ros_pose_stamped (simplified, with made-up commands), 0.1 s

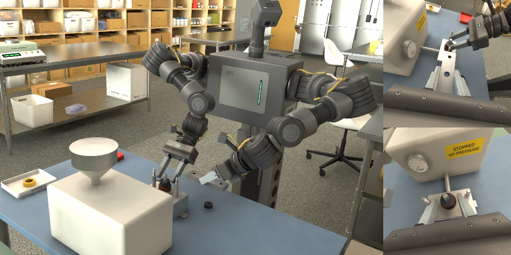R 610 -1 952, 74 3 -67, 4 -100 0, 47. L 620 162 1010, 0 -76 -64, -100 0 0, 32. Base. Camera 1436 659 1516, -77 -53 -34, -58 81 5
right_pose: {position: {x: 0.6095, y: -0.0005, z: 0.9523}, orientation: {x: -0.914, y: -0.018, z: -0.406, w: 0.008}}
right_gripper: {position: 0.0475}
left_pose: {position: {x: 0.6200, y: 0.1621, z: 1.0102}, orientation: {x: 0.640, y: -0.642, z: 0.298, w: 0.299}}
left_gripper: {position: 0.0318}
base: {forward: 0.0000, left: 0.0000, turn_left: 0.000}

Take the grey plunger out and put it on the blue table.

right_pose: {position: {x: 0.6149, y: -0.0002, z: 0.9442}, orientation: {x: -0.913, y: -0.018, z: -0.407, w: 0.008}}
left_pose: {position: {x: 0.6194, y: 0.1624, z: 1.0117}, orientation: {x: 0.639, y: -0.642, z: 0.299, w: 0.299}}
left_gripper: {position: 0.0000}
